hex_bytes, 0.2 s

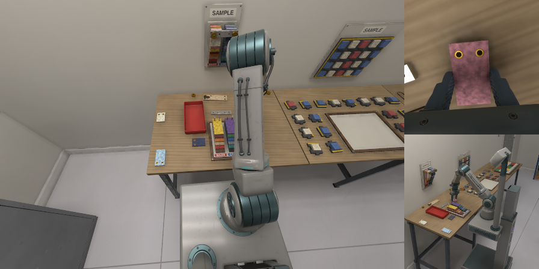R 263 662 596, 2 99 10, 97 0 -25, 47. Base. Head -5 56. Camera 694, 0 83 56, 100 0 0

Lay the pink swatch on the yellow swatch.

7C17926618027E97ACAA5800800800800800
